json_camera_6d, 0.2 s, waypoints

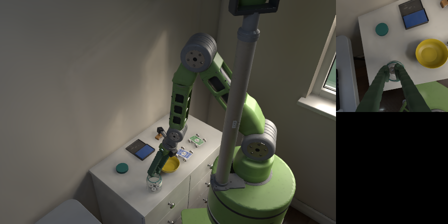R -67 291 1492, -33 66 67, 72 -28 63, 16. Camera 1299, 1 -78 -63
{"arm": {"position": [-0.067, 0.291, 1.492], "rotation": [-0.606, -0.696, 0.387, 0.724, -0.280, 0.630], "gripper": 0.016}}

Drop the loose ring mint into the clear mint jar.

{"arm": {"position": [-0.066, 0.291, 1.492], "rotation": [-0.598, -0.697, 0.396, 0.732, -0.272, 0.625], "gripper": 0.030}}
